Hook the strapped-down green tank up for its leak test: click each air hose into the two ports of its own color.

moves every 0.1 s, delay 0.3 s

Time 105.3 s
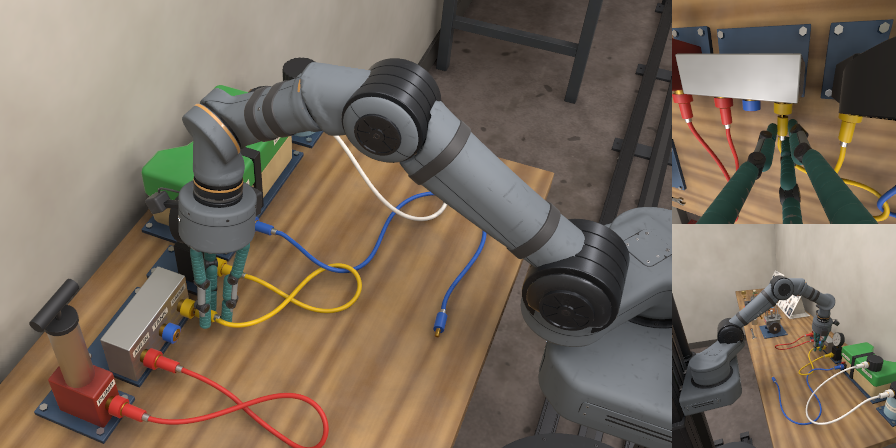C546 R460736437491598480463516592020e516641431

R491500506502501504500
R497500502501500502500
R500500500500500501500
R503500498
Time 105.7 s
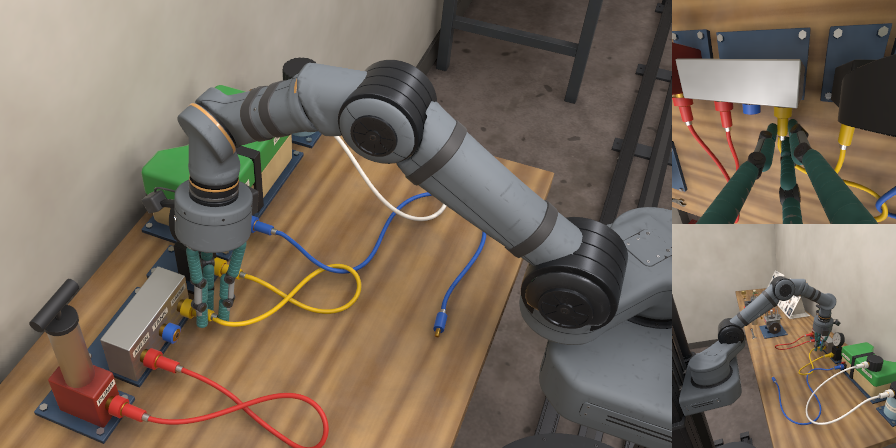C546 R459736437491598480464515592020e516642432

hold
hold
R503500498499500499516
hold
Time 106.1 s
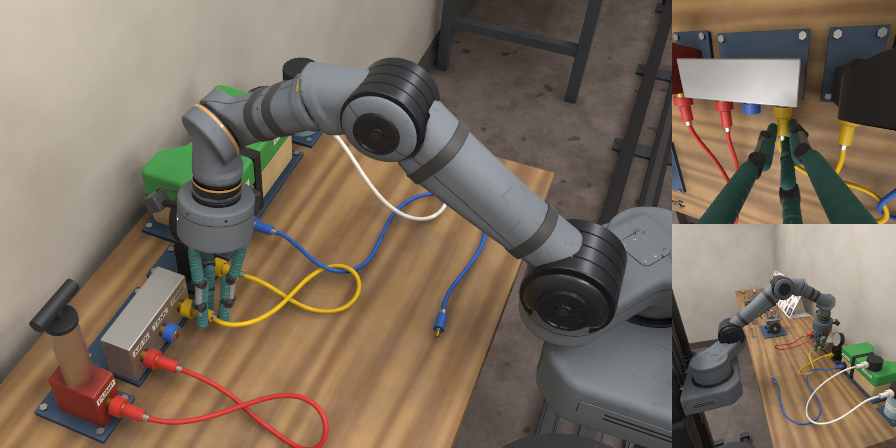C546 R459736437489597480463514592020e517640431

hold
hold
R502498497
R504489497501498500500
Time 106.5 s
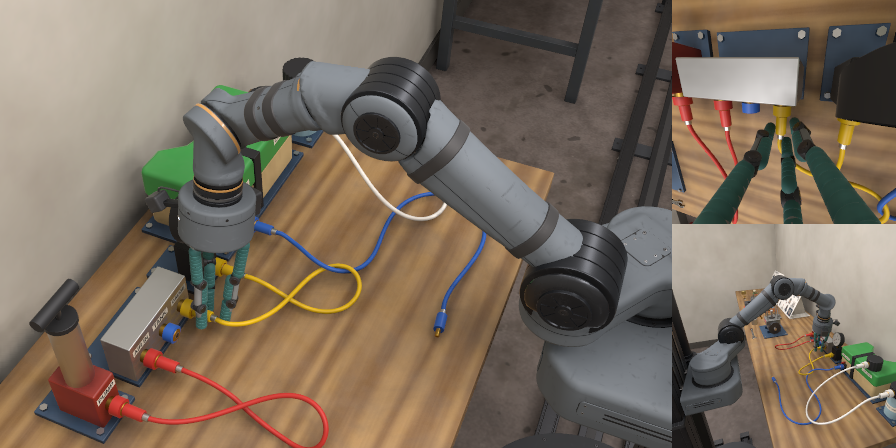C546 R459736438490597480463515592034e517640431

R507481497503495502500
R513480497506491504500
R520483498508487505500
R523489502509485506500
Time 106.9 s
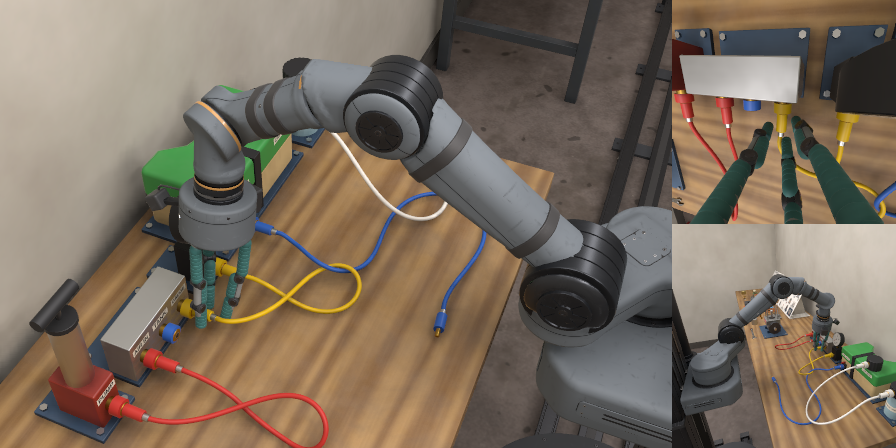C546 R460733437489598482460512591035e520638429

R524494504509485505500
R525497504510485504500
R525498503510485504500
R526499503509485503500
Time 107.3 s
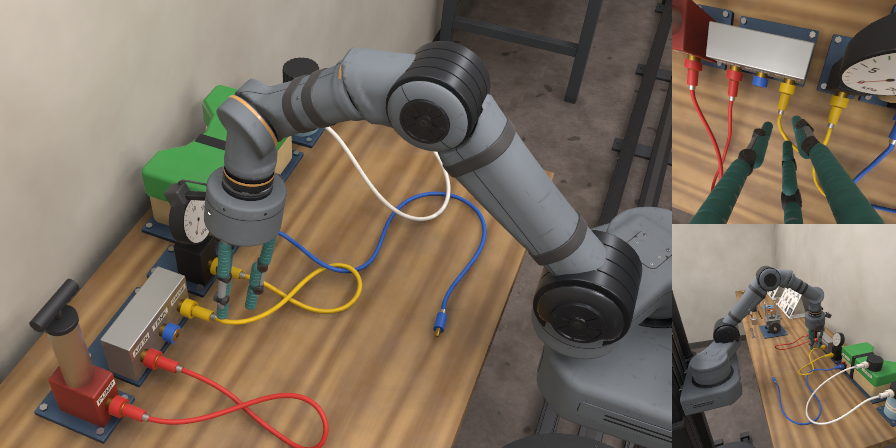C546 R470727438483598492442497581036e531629422

R526500504509484502500
R527501504509483502500
R527501504508484501500
R528501504507484500500e521495493
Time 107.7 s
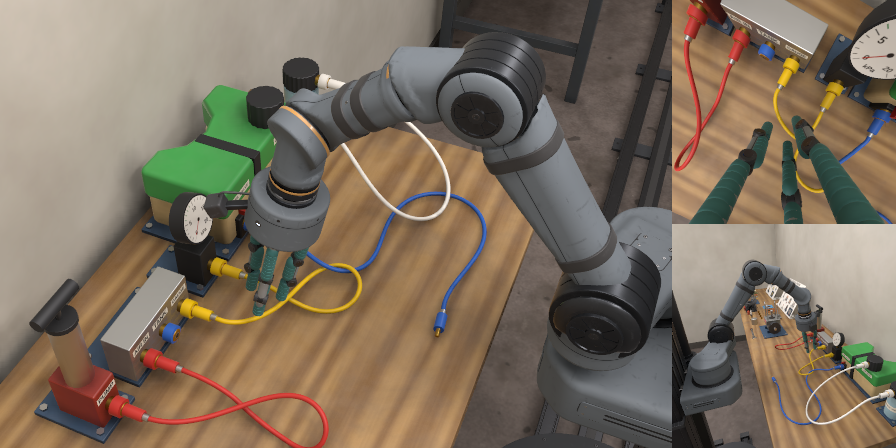C546 R481727439478597501425482564036e543623417

R528501503506483499500
R529501503506482499500
R529501503505482498500
R529502503505482498500
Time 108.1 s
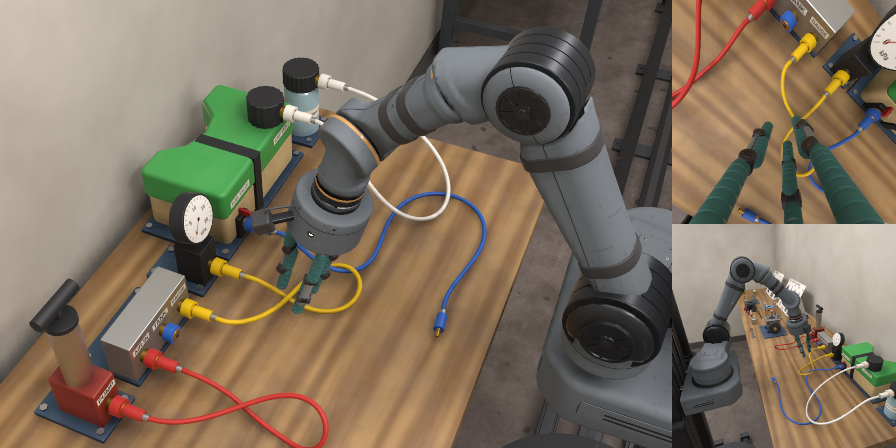C546 R493727441475597506412475540036e553620414

R529502503505482498500
R529501504505482498500
R529501504504483498500
R529502503504482498500
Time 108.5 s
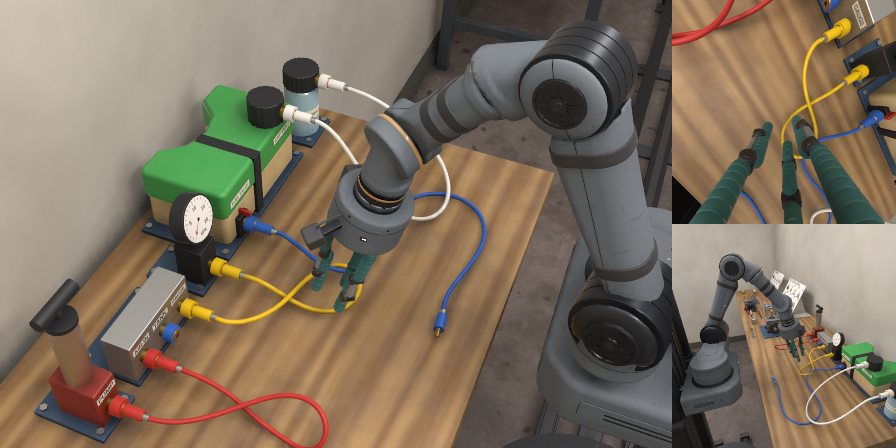C546 R506728442475597507404474512036e561617412

R529501503505482498500
R529501503505482498500
R529501503505482498500
R529502504505482498500
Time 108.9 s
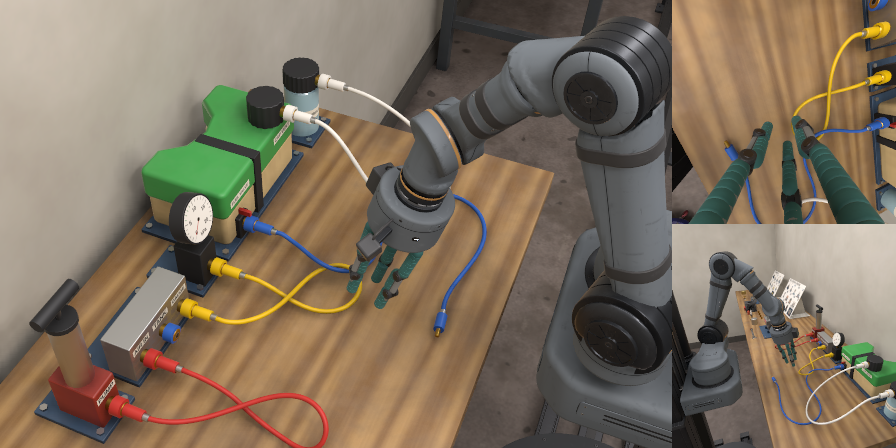C546 R519728444475597506404476485036e569615411

R529502504505482498500
R530502503505482498500
R529501503505482498500
R525501503504484498500
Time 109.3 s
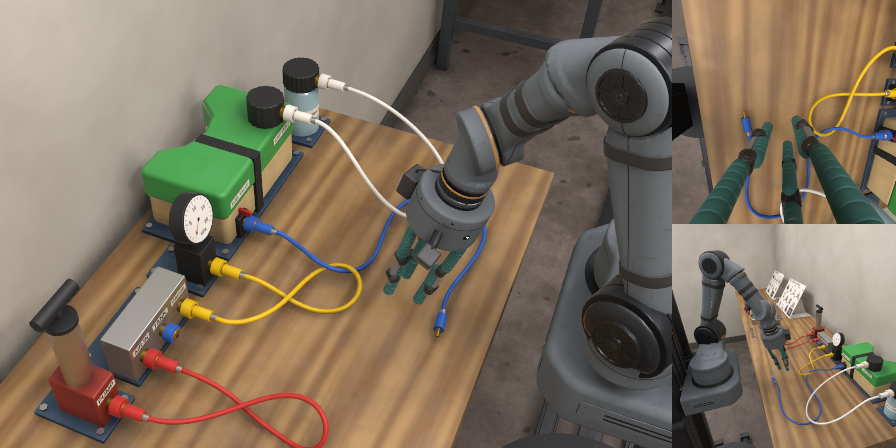C546 R532729445475597507412480458036e576614409

R519501503503488498500
R510501502502494498500
R503501500501498499500
hold
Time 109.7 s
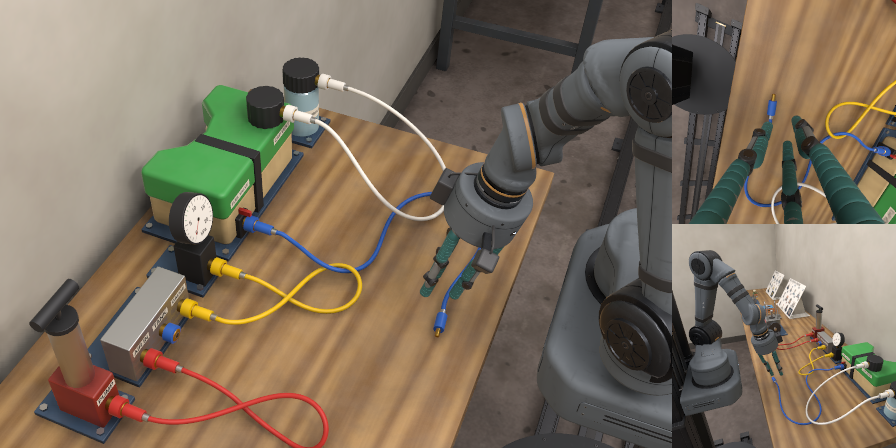C546 R543729446475597506424484437036e582613408

hold
hold
R497507497498500494500
R495516493496501489500
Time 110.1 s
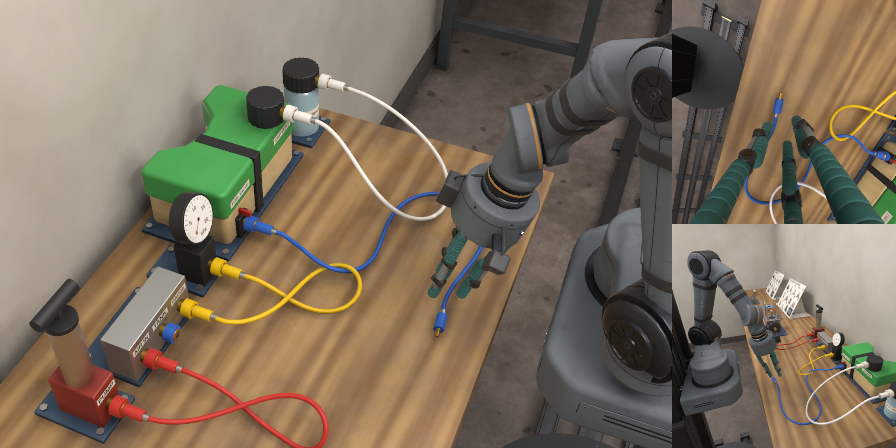C546 R543729446475597507425485436036e583613408

R493522493496501485500
R496524495496501485500
R499522497497501489500
R500519498498500495500
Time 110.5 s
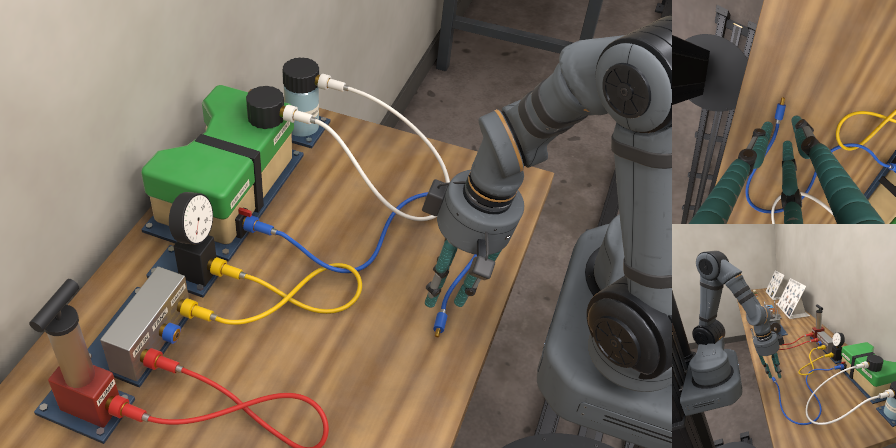C546 R542735444490599503423494437036e572615413

R500514499
R500509500500500500500
R500505500
R500504499500500500476
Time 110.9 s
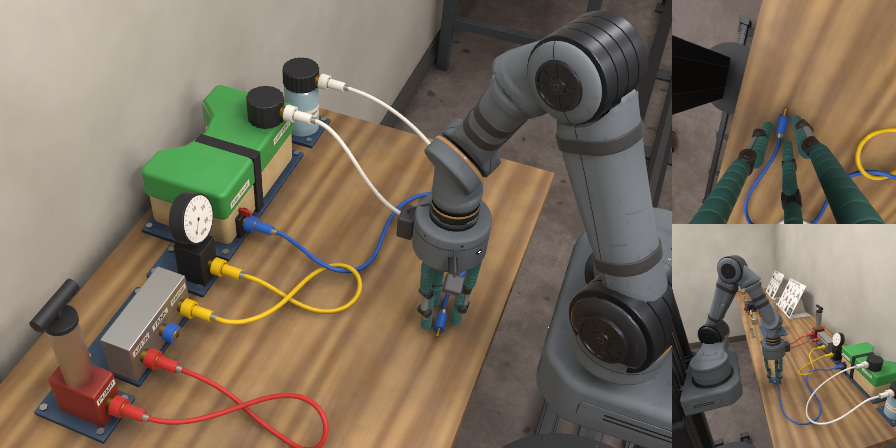C546 R541743443500600499422500437036e562619420

hold
hold
hold
hold
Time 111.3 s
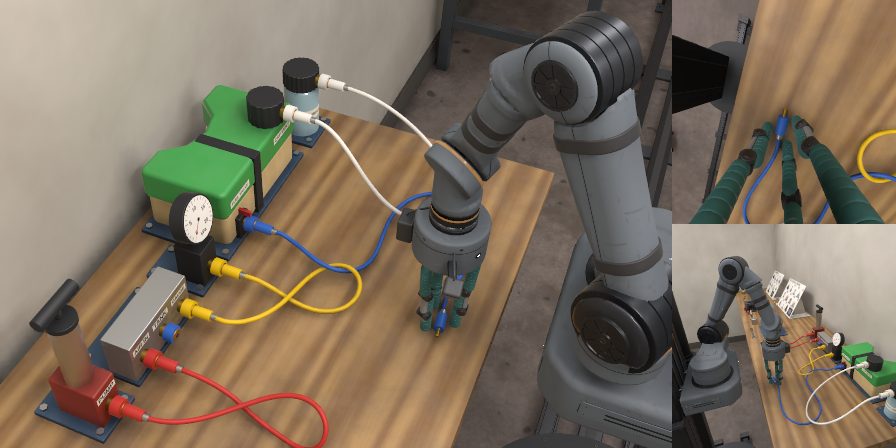C546 R541744443500600500422500437032e562619420

hold
hold
hold
hold
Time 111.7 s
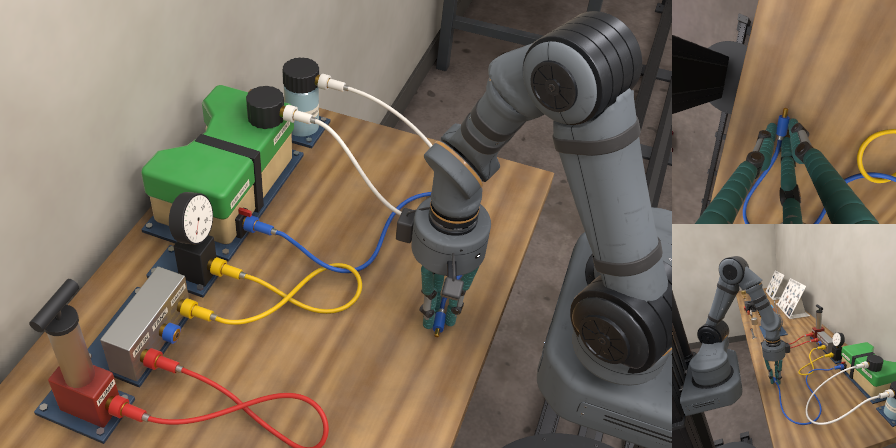C546 R541744443500600500422500437022e562619420

hold
R500492499500503501500
R499480499500506504500
R494474498500510507500
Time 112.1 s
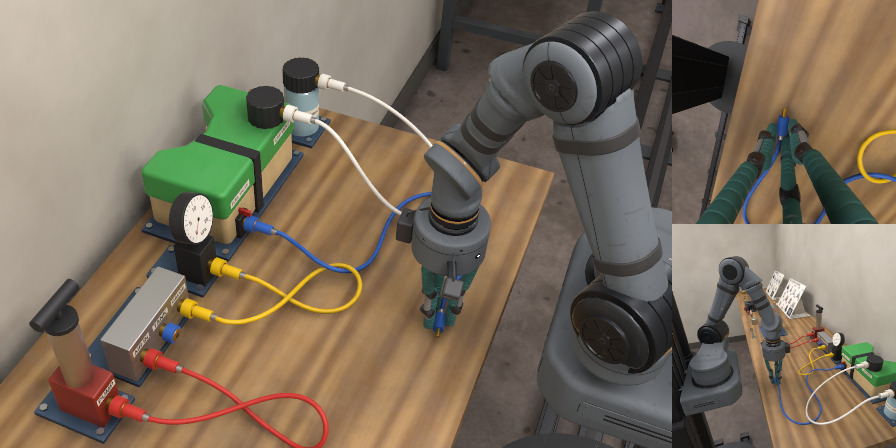C546 R541744443500600500422500437021e562619420

R489476496499513509500
R482481494499515510500
R476486492498516510500
R474490491497516510500
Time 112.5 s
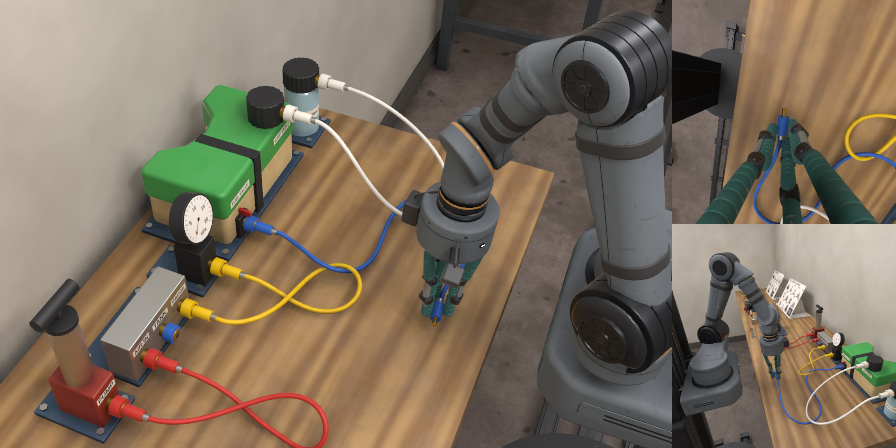C546 R538734442491600501414492449021e570615413

R472493491497516510500
R471496490497516509500
R470497490496516508500
R469498490495517507500
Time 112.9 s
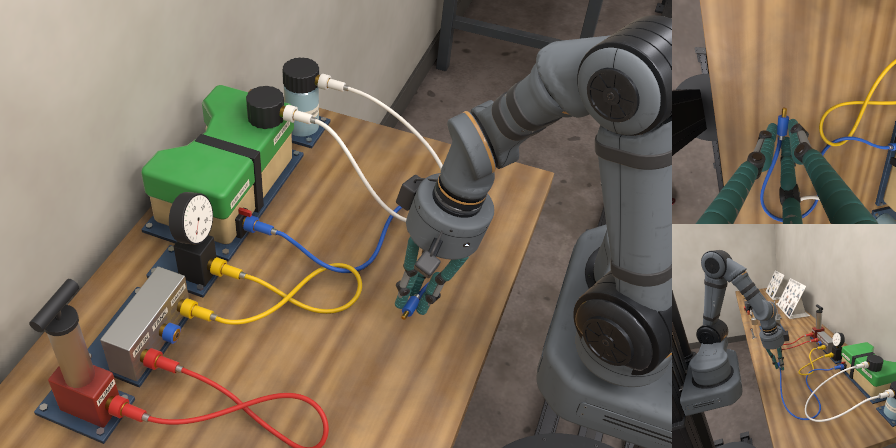C546 R527729439477597501407478472021e572614409

R469499489495517506500
R468500489495517504500
R468500489494517503500
R468500489493517502500
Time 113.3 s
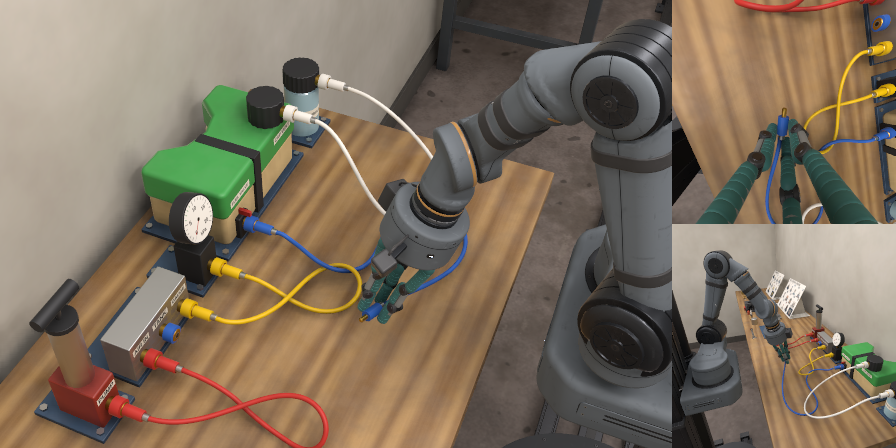C546 R514729434468595502405468498021e569614408

R469499489493518501500
R469499489493518500500
R469499489493517500500
R470500489492516499500
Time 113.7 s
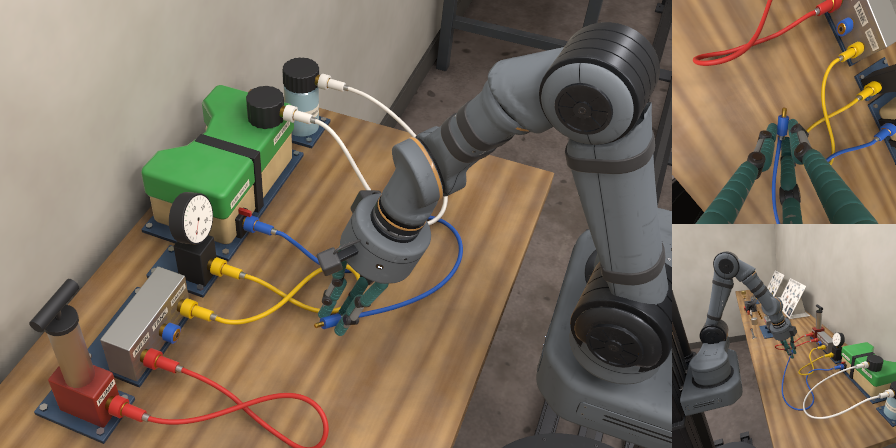C546 R501729430467594503409467526020e560616409

R471500489491516498500
R471500490490516497500
R472501491489515496500
R474502492489515495500
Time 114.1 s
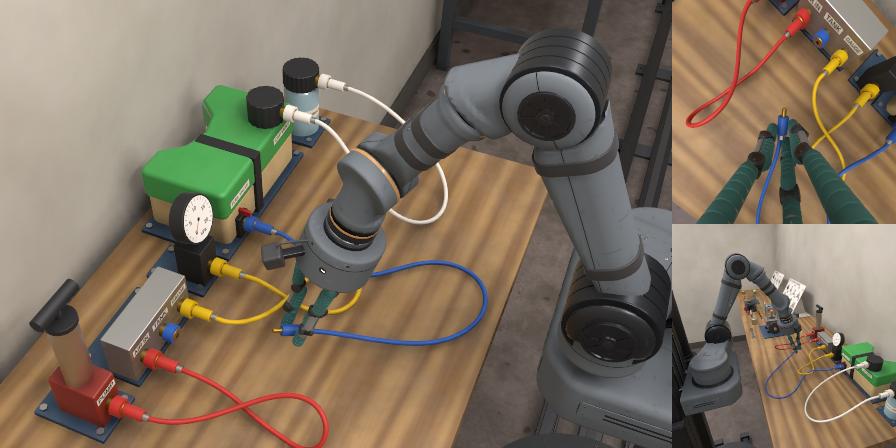C546 R488729425470595500418474551020e550618410

R474503493489514495500
R475505495489513494500
R476507498489513493500
R477510502489513492500
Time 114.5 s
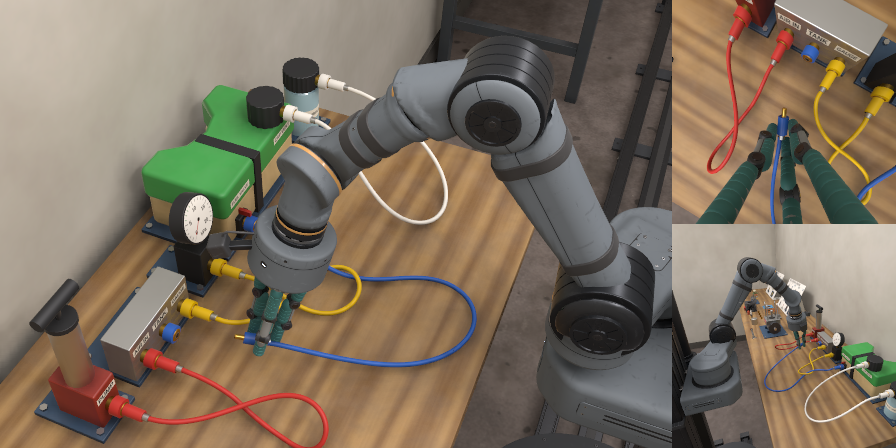C546 R476730421477597491430490571020e538623414

R479512505490513493500
R482510507492510495500
R485506507495506497500
R492502504
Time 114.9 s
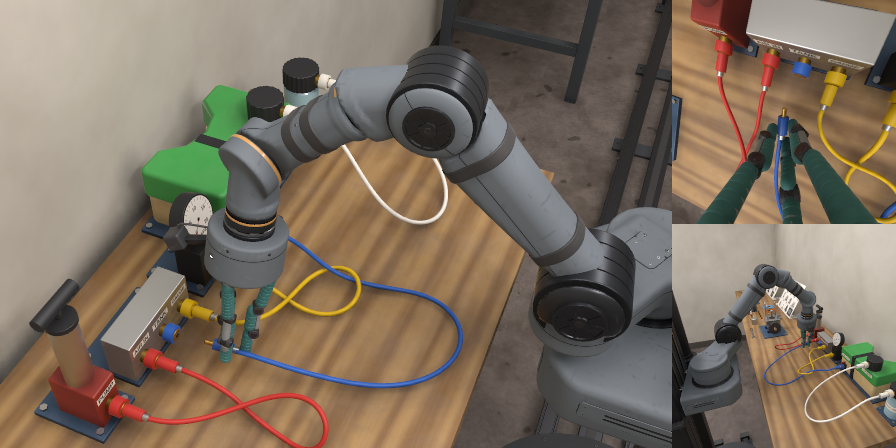C546 R466734422486597479446510584020e524631422

hold
R500499500
R500499500500500500500
hold
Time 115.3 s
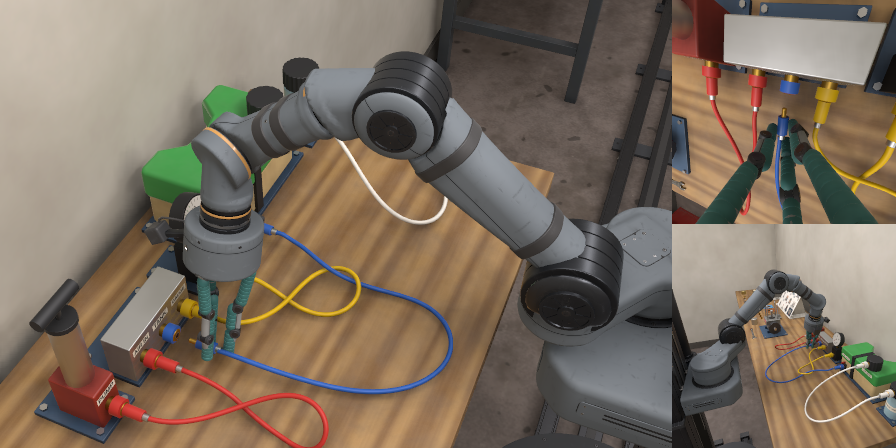C546 R462736423487596476451515586020e520635425

hold
hold
R495502503500503498500
R491503505499506497500
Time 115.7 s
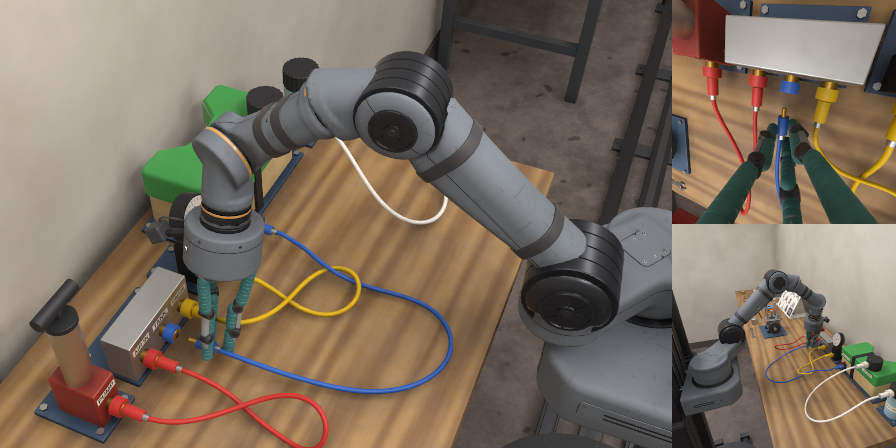C546 R462736423488596476451515586020e520635425

R490502505499505498500
R491500503
R493500502
R493500502500500501500
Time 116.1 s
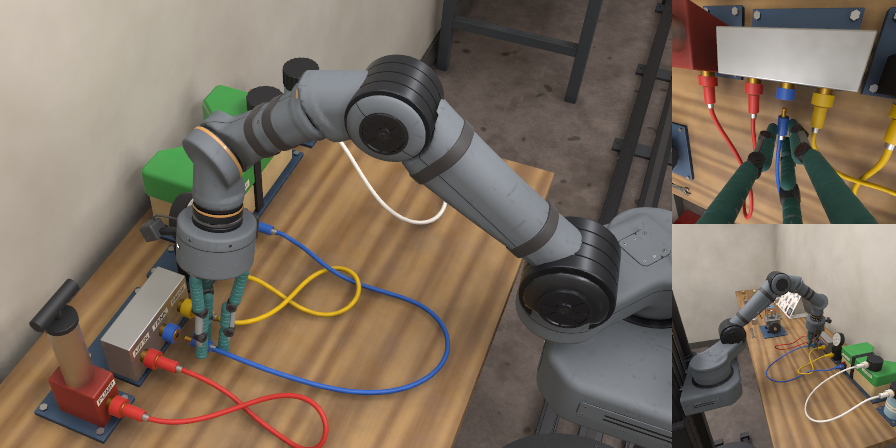C546 R459736425489596475457518588020e517637427

R492500505
R490500507501500502500
R488500508
R486500510501501502500
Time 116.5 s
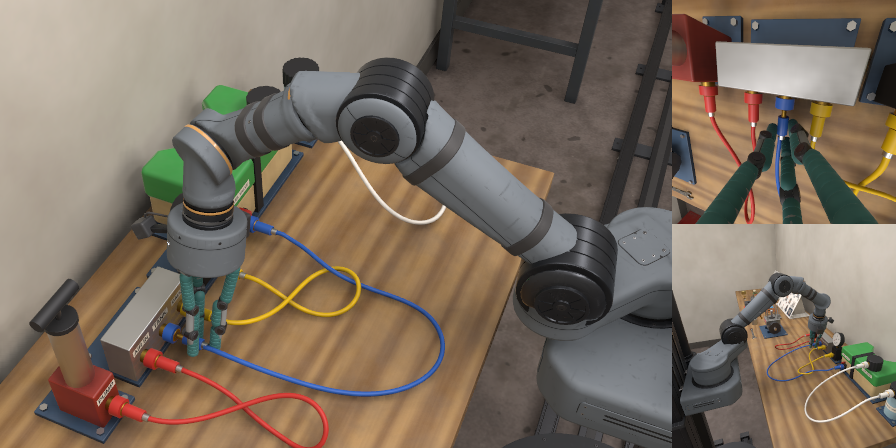C546 R456736426489596475457518588020e515639428

R483500512502501503500
R480500514
R480500514502502505500
R484500512502502505500
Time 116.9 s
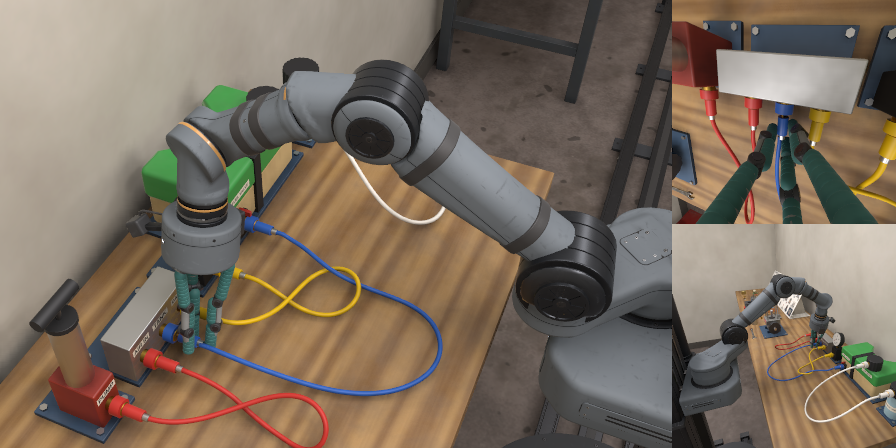C546 R455736426490596475456518588020e513641429

R490500508502501504500
R496500503501500502500
R500500500
R502500499501500501500
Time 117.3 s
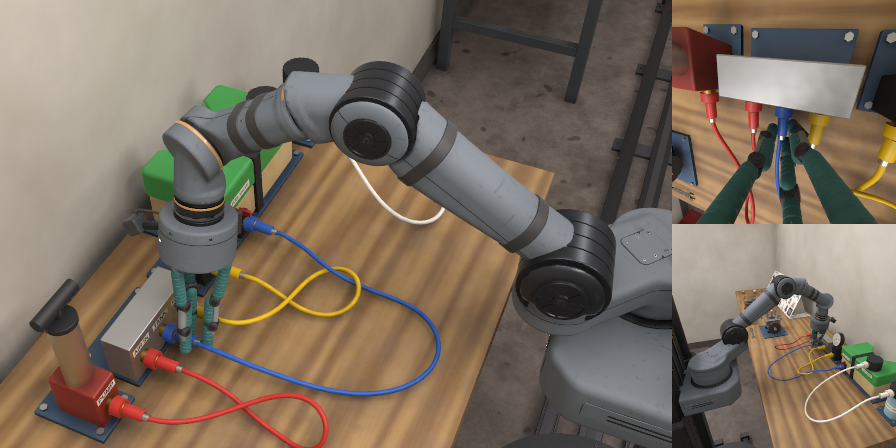C546 R454736427490596475457518588020e513641430

R503500498500500500500
hold
hold
R503500498500500499516
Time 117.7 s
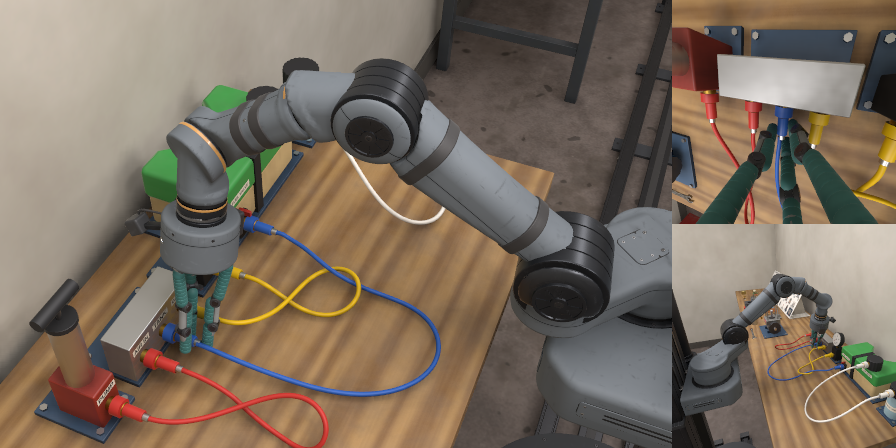C546 R454736427488596476457517589020e514639429

hold
hold
hold
R501500498
hold
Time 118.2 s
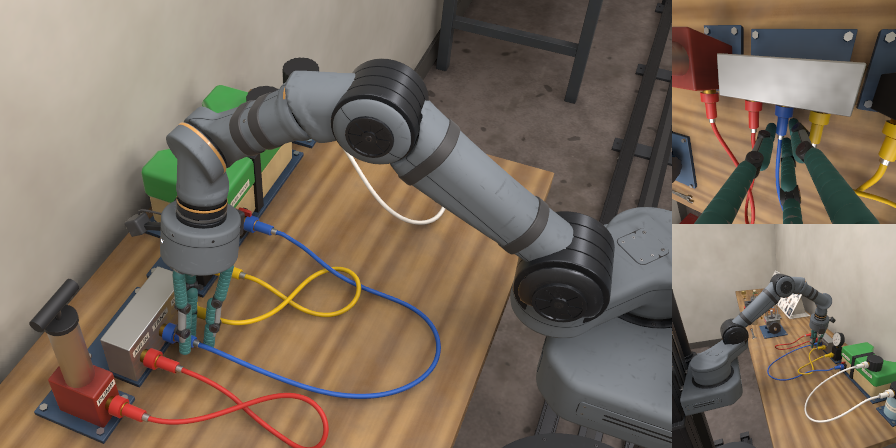C546 R455736427489596476457517589028e514639429

R501495499500500501500
R503487499502500502500
R506481497505501505500
R509480496509501509500
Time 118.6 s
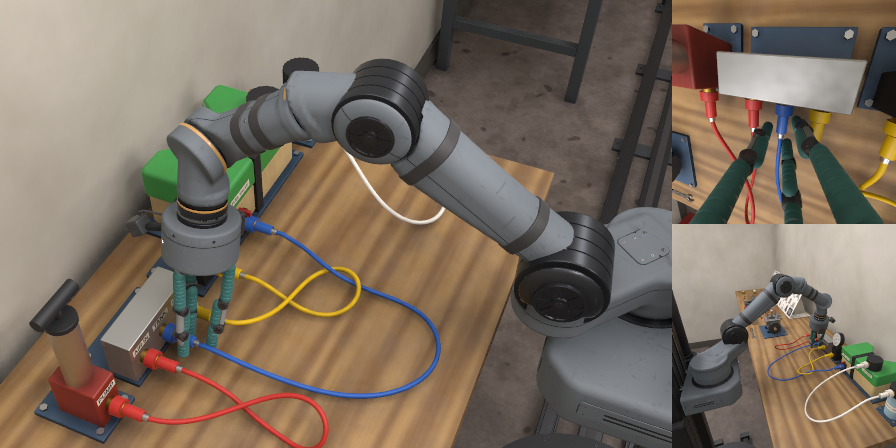C546 R455736426489596476457517589035e515639428

R514481494511502512500
R519481493512503513500
R527480490510502511500
R536478485506501506500
